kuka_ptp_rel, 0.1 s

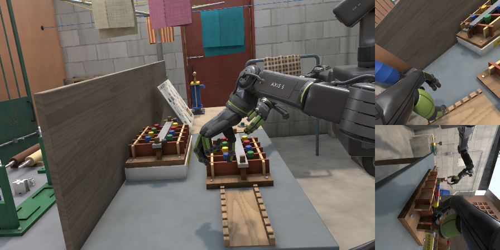R joints 101 87 -113 128 137 -23 -114, 408 -201 89, 71 30 -64, -21 95 21, 11, tips 15 34 125, 24 60 126, 7 60 125, -10 43 56, -22 42 51. L joints 118 71 -103 123 72 -79 64, 448 299 152, -1 0 -100, -98 -18 1, 44, tips 15 -17 125, 24 -77 126, 6 -76 125, -10 -40 66, -21 -40 59. Torso joints 281. Base. Camera 304 1047 436, 27 -93 -24, -96 -26 -9

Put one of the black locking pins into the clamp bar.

R: PTP_REL {A1 -0.21, A2 -0.97, A3 0.27, A4 -0.84, A5 0.53, A6 0.15, A7 -0.22}
R: GRIP(0.0)
L: GRIP(44.3)
